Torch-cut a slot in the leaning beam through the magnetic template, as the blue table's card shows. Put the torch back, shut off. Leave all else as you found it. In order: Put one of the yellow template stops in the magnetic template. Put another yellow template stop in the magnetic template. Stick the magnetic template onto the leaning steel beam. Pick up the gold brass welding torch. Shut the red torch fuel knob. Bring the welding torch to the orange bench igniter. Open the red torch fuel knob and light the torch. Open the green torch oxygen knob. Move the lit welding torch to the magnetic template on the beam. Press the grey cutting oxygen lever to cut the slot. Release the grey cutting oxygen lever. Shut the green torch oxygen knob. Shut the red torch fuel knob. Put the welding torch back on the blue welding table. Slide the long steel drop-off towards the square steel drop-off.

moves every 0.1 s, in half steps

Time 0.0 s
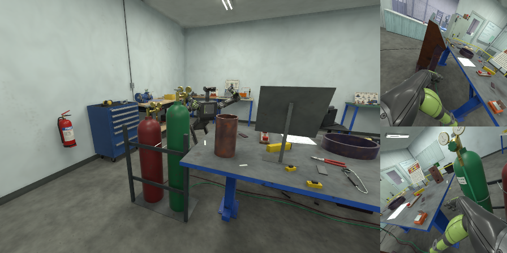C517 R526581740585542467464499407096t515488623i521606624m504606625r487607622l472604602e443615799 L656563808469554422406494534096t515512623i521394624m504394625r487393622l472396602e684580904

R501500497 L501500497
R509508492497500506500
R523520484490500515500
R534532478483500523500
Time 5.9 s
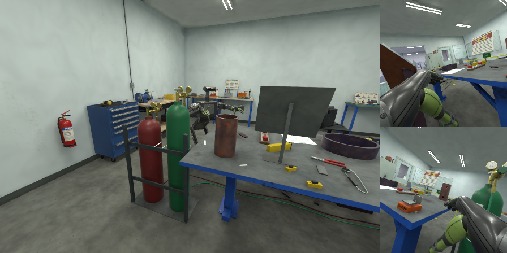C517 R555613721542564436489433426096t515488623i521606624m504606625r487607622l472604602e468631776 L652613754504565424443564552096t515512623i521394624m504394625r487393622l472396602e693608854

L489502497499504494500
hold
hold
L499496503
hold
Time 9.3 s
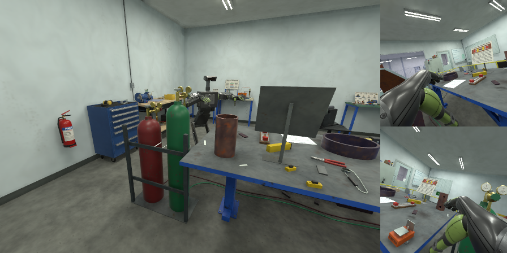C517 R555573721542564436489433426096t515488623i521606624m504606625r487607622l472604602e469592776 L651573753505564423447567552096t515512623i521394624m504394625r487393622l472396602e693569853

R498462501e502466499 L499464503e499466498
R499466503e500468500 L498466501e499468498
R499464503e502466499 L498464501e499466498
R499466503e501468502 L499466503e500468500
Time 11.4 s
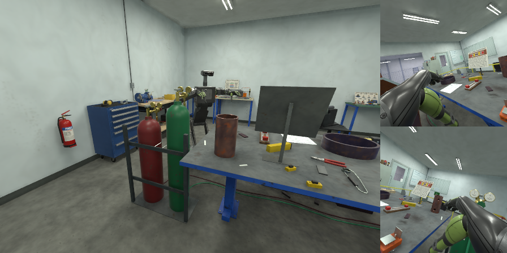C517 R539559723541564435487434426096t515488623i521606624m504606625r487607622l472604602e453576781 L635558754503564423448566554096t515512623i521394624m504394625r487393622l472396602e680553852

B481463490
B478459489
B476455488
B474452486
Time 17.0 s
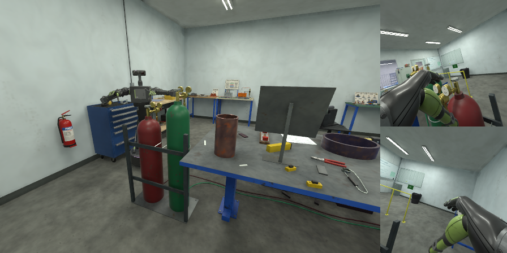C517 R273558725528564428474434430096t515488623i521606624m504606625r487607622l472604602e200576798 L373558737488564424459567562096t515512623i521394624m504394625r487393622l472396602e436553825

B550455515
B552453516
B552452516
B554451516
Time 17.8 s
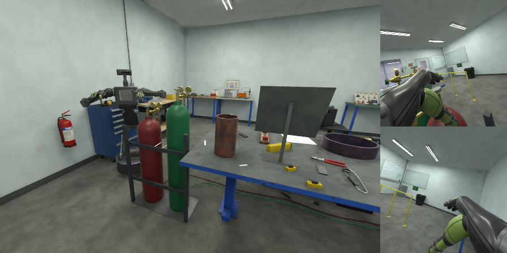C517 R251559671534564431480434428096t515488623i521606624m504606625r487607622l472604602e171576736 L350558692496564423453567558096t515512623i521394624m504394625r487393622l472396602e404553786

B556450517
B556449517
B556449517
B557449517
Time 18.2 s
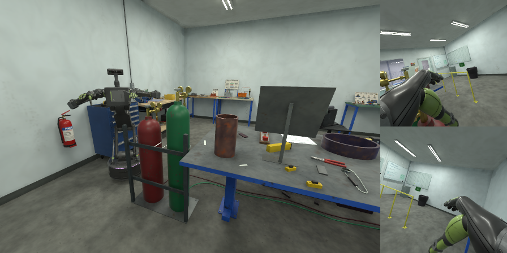C517 R243559645537564433484434427096t515488623i521606624m504606625r487607622l472604602e159576702 L340559670499564423451566556096t515512623i521394624m504394625r487393622l472396602e388553764

B558448517
B556449517
B556450517
B555450516
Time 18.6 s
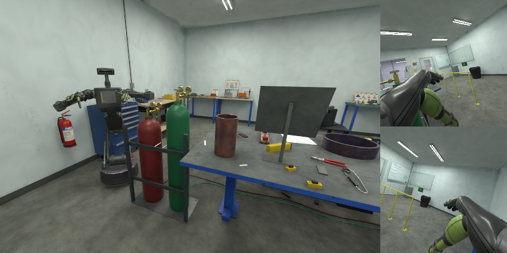C517 R234559610541564436488434426096t515488623i521606624m504606625r487607622l472604602e148576667 L330558641504564423448567553096t515512623i521394624m504394625r487393622l472396602e374553741

B555450516
B554451516
B554452516
B552453516
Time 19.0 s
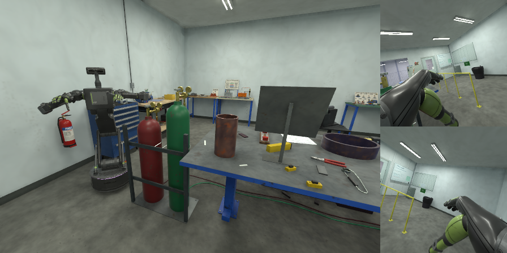C517 R228559581544564438491434426096t515488623i521606624m504606625r487607622l472604602e140576634 L322558617507564424445567551096t515512623i521394624m504394625r487393622l472396602e362553718

B552453516
B551454515
B549455515
B548456515
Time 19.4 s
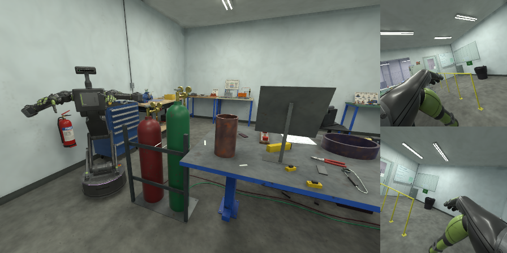C517 R224559553547564440495434425096t515488623i521606624m504606625r487607622l472604602e133576602 L317558593511564424443567548096t515512623i521394624m504394625r487393622l472396602e351553697

B547458514
B545459513
B543461513
B541463512
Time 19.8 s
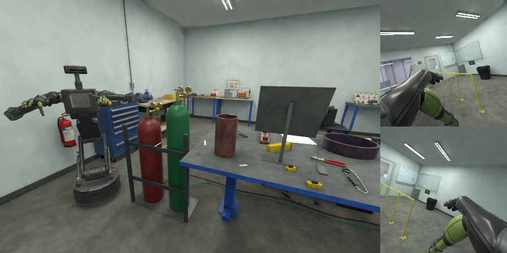C517 R222559528550564442498434425096t515488623i521606624m504606625r487607622l472604602e129576573 L312558572514564425441566545096t515512623i521394624m504394625r487393622l472396602e342553677

B539464512
B537465511
B536467511
B534469510
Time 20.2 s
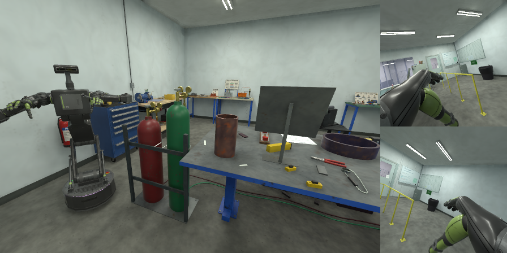C517 R220559508552564443501434425096t515488623i521606624m504606625r487607622l472604602e126576549 L309558555517564425439567543096t515512623i521394624m504394625r487393622l472396602e336553660

B531472510
B529473509
B527475508
B525477507
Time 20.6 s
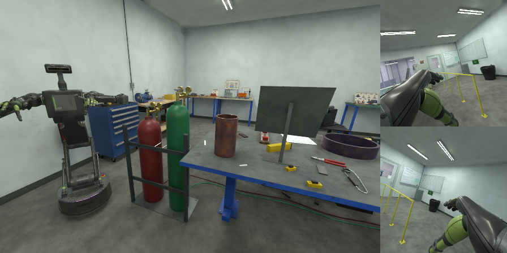C517 R220559491553564445503434425096t515488623i521606624m504606625r487607622l472604602e124576530 L307558540519564426438567542096t515512623i521394624m504394625r487393622l472396602e331553647

B523480507
B520482506
B518484505
B515486505
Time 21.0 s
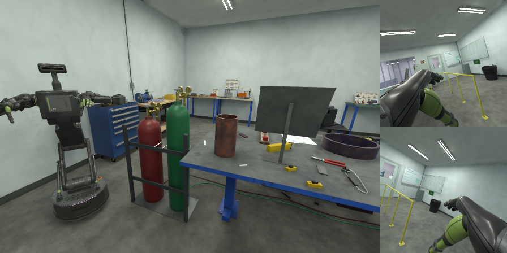C517 R220559479554564446504434425096t515488623i521606624m504606625r487607622l472604602e123576517 L306558530520564426437567541096t515512623i521394624m504394625r487393622l472396602e328553637

B512488504
B510490503
B508493502
B505496502
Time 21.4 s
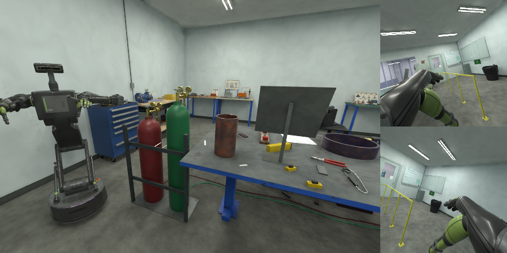C517 R219559474555564446505434425096t515488623i521606624m504606625r487607622l472604602e123576510 L305558525521564426437567540096t515512623i521394624m504394625r487393622l472396602e326553632

hold
hold
hold
hold
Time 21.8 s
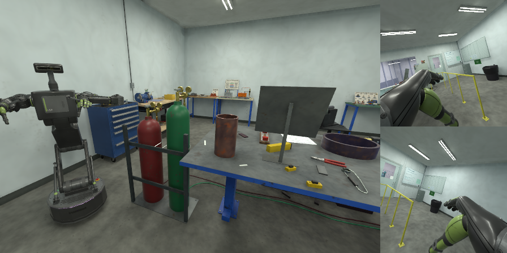C517 R220558474555564446505434425096t515488623i521606624m504606625r487607622l472604602e123576509 L306558526521564426437567540096t515512623i521394624m504394625r487393622l472396602e326553632

hold
hold
hold
hold
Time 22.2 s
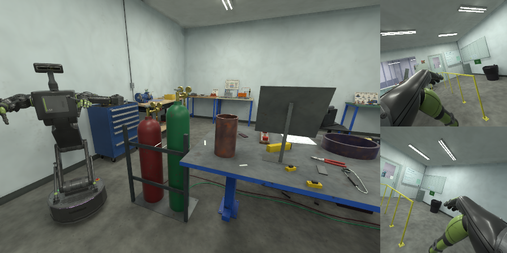C517 R220559473555564447505434425096t515488623i521606624m504606625r487607622l472604602e123576509 L306558525521564426437566540096t515512623i521394624m504394625r487393622l472396602e326553632

hold
hold
B503499501
B506499503
B508498504
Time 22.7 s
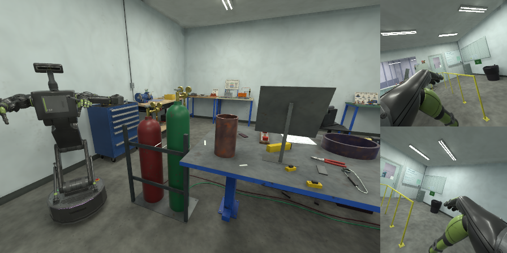C517 R221558472555564447505434425096t515488623i521606624m504606625r487607622l472604602e124576508 L307558525521564426437567539096t515512623i521394624m504394625r487393622l472396602e326553631

B511497505
B513496506
B516496507
B518496508
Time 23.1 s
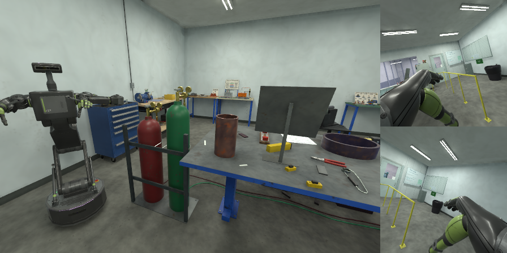C517 R225559467556564448507434426096t515488623i521606624m504606625r487607622l472604602e127576501 L310558521522564427436567538096t515512623i521394624m504394625r487393622l472396602e328553628

B520495509
B523494510
B526494511
B528494513
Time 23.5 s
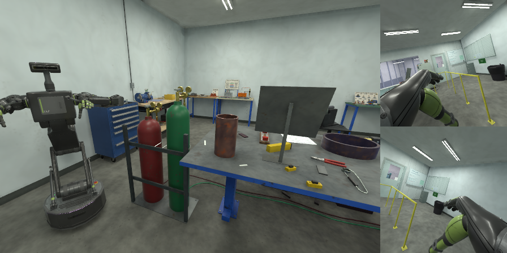C517 R233558457558564450509434426096t515488623i521606624m504606625r487607622l472604602e134576489 L316558514525564427435567536096t515512623i521394624m504394625r487393622l472396602e330553622

B530493514
B532492515
B535491516
B536491516
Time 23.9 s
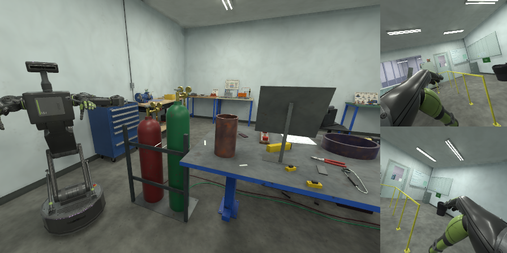C517 R245558445560564452513434426096t515488623i521606624m504606625r487607622l472604602e144576473 L325558506528564429433567533096t515512623i521394624m504394625r487393622l472396602e334553615

B539491517
B541491519
B543490520
B545489520
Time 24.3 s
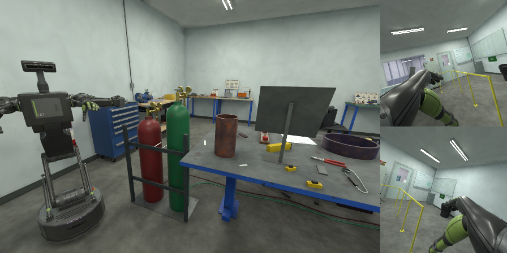C517 R261559431563564456517434427096t515488623i521606624m504606625r487607622l472604602e158576453 L337558496532564430431567529096t515512623i521394624m504394625r487393622l472396602e340553605

B546489521
B548489522
B551488523
B552488523
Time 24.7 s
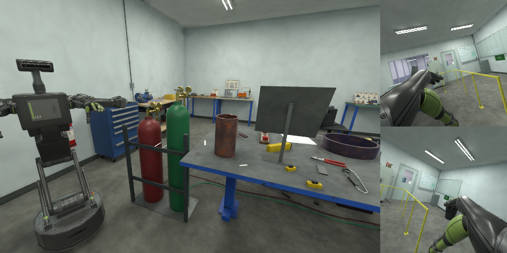C517 R280559415566564460522434428096t515488623i521606624m504606625r487607622l472604602e175576430 L352558485537564433429567524096t515512623i521394624m504394625r487393622l472396602e347553595

B553488524
B555487525
B556487525
B557487525
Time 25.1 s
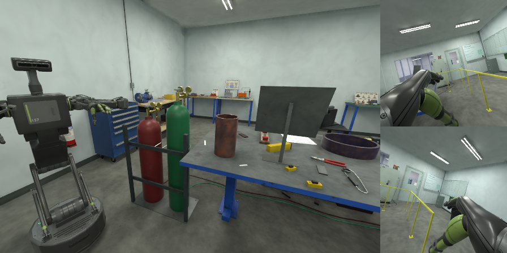C517 R303559398568564465527434430096t515488623i521606624m504606625r487607622l472604602e197576406 L369558473542564436428567519096t515512623i521394624m504394625r487393622l472396602e355553583

B558487526
B560486527
B561486528
B561486528
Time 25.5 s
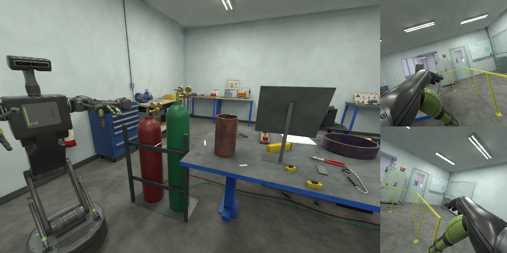C517 R325559384571564470532434432096t515488623i521606624m504606625r487607622l472604602e222576382 L386558464547564439427567514096t515512623i521394624m504394625r487393622l472396602e366553571

B562486528
B563486529
B564485529
B565485529
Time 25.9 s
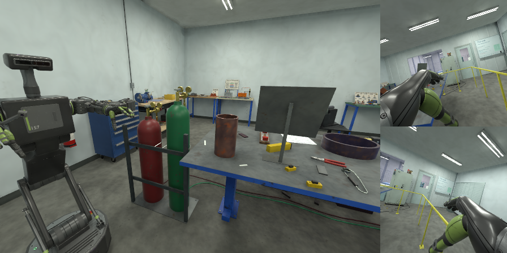C517 R357559368573564477538434436096t515488623i521606624m504606625r487607622l472604602e251576359 L410558454552564444426567507096t515512623i521394624m504394625r487393622l472396602e378553559

B565485529
B565486529
B565485529
B566485530
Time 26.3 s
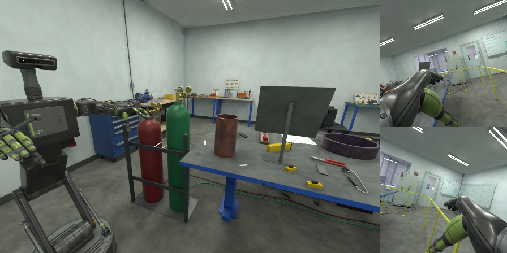C517 R388559356575564484544434440096t515488623i521606624m504606625r487607622l472604602e283576337 L433558446557564449425567500096t515512623i521394624m504394625r487393622l472396602e392553548

B565485530
B565486529
B564486529
B564485529
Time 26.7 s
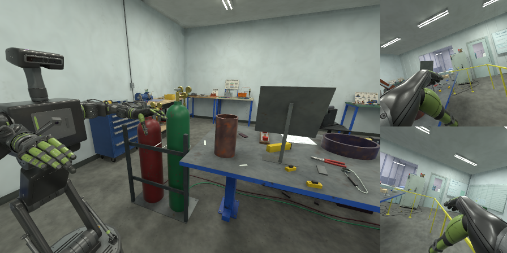C517 R420559347576564491549434444096t515488623i521606624m504606625r487607622l472604602e317576319 L457559440561564454426566493096t515512623i521394624m504394625r487393622l472396602e406553539

B564485529
B565485529
B563486528
B562486528
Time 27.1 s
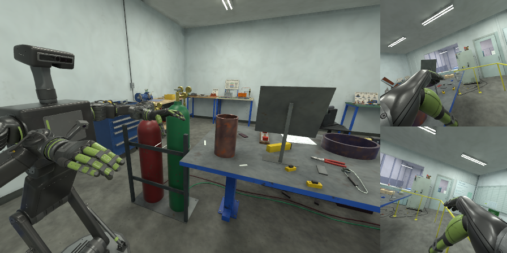C517 R452559340577564497554434448096t515488623i521606624m504606625r487607622l472604602e352576304 L480558437565564460426567487096t515512623i521394624m504394625r487393622l472396602e421553531

B562486528
B560486527
B559487527
B559487527
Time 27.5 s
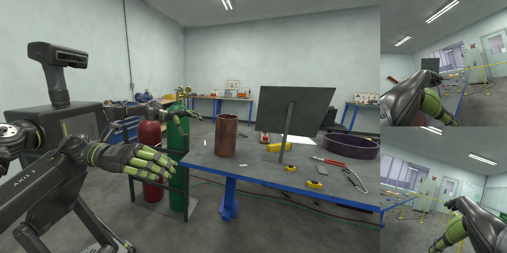C517 R478559338577564503558434452096t515488623i521606624m504606625r487607622l472604602e386576292 L500558436568564464428567482096t515512623i521394624m504394625r487393622l472396602e436553524

B557487526
B555487525
B555487525
B554487524
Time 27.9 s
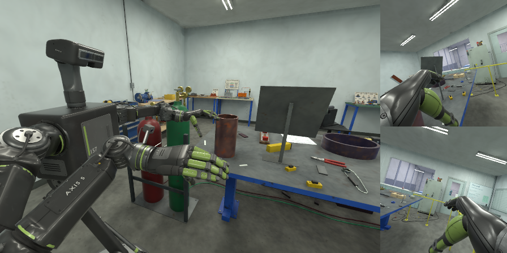C517 R510559337576564510562434458096t515488623i521606624m504606625r487607622l472604602e418576284 L523558436571564470430567475096t515512623i521394624m504394625r487393622l472396602e451553519

B551488523
B549489522
B548489522
B546489521
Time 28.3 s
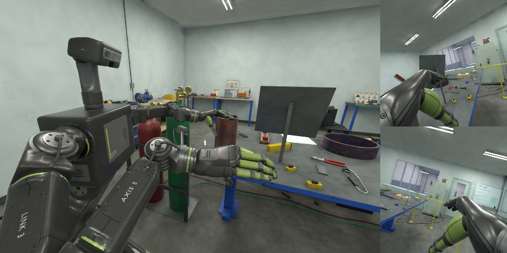C517 R535559338575564515564434462096t515488623i521606624m504606625r487607622l472604602e447576279 L541558438573564475431567471096t515512623i521394624m504394625r487393622l472396602e464553516

B545489520
B543490519
B540491518
B538491518
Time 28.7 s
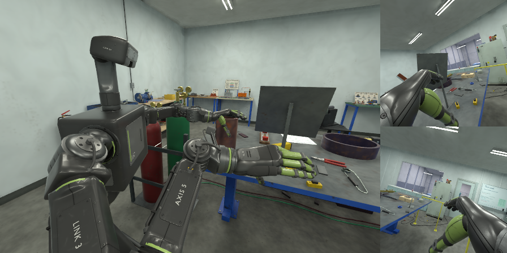C517 R554559340574564519566434465096t515488623i521606624m504606625r487607622l472604602e473576276 L555558440574564479433567467096t515512623i521394624m504394625r487393622l472396602e475553514

B536491516
B534492515
B532493514
B529493514
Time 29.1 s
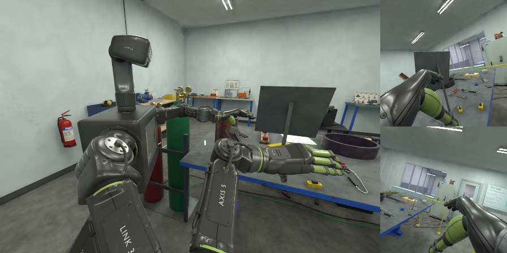C517 R573559343573564522568434469096t515488623i521606624m504606625r487607622l472604602e493576275 L569558443575564483435567464096t515512623i521394624m504394625r487393622l472396602e484553513

B527493513
B525494511
B523494510
B520495509
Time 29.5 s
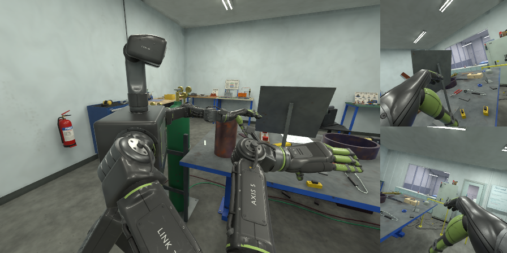C517 R586559345572564525569434471096t515488623i521606624m504606625r487607622l472604602e508576275 L578558446575564485436566461096t515512623i521394624m504394625r487393622l472396602e491553512

B518496508
B515496506
B512497506
B510498505
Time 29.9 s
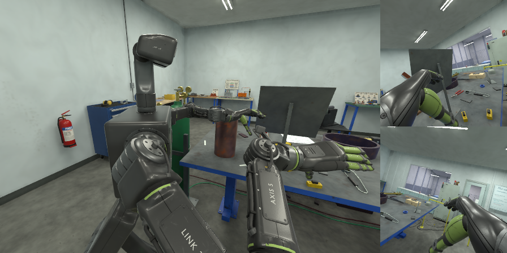C517 R593559347572564526570434472096t515488623i521606624m504606625r487607622l472604602e518576275 L583558447576564487437566460096t515512623i521394624m504394625r487393622l472396602e495553511

B507498503
B505498502
hold
B502498503
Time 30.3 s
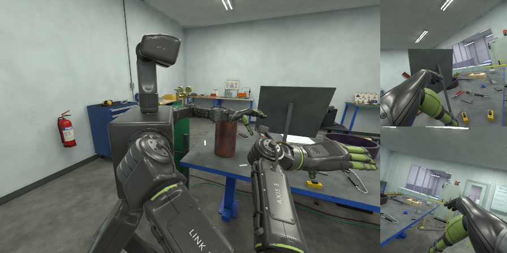C517 R595559347572564527570434473096t515488623i521606624m504606625r487607622l472604602e521576275 L584558447576564487437567460096t515512623i521394624m504394625r487393622l472396602e497553511

B503493507
B506486514
B509479521
B513472528
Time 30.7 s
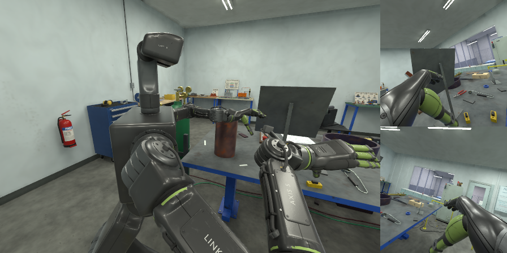C517 R600558348570564530571433476096t515488623i521606624m504606625r487607622l472604602e528576272 L585558448576564491439566457096t515512623i521394624m504394625r487393622l472396602e495553508

B516466535
B519460541
B521456545
B524451550
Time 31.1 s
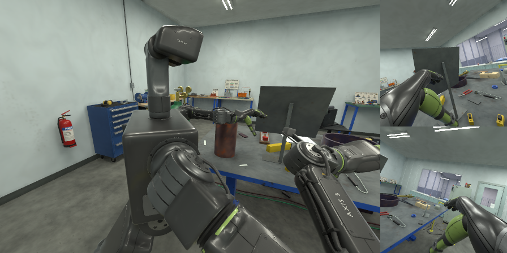C517 R614559350566564539573434485096t515488623i521606624m504606625r487607622l472604602e551576266 L586558446577564501445567449096t515512623i521394624m504394625r487393622l472396602e490553495

B526447554
B528444558
B530441561
B531438565
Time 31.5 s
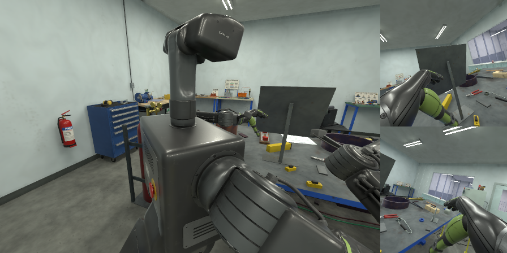C517 R631558354559564549575434497096t515488623i521606624m504606625r487607622l472604602e585576262 L589558445576564513454567442096t515512623i521394624m504394625r487393622l472396602e485553477

B532436566
B532437566
B533436566
B533437566
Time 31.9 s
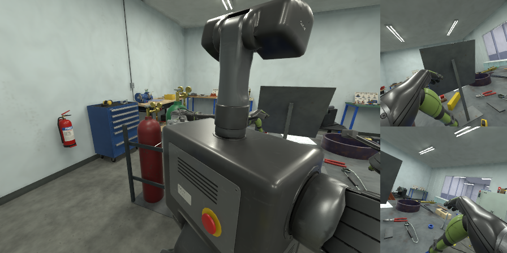C517 R654559365547564561574434513096t515488623i521606624m504606625r487607622l472604602e624576264 L592558445571564529468567433096t515512623i521394624m504394625r487393622l472396602e484553456

B532437565
B531439563
B529442560
B527445557
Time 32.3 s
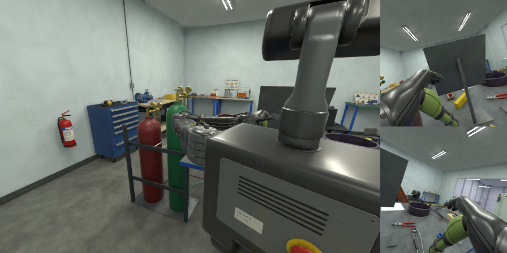C517 R671559379534564568570434527096t515488623i521606624m504606625r487607622l472604602e661576274 L595558445564564542481567428096t515512623i521394624m504394625r487393622l472396602e487553435

B524450552
B522454547
B520458543
B518463537
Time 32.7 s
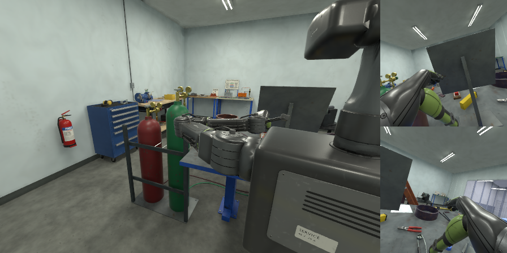C517 R681559390525564573565434537096t515488623i521606624m504606625r487607622l472604602e688576286 L597558446558564551491567426096t515512623i521394624m504394625r487393622l472396602e491553419

B514470531
B511476525
B508483518
B505489511
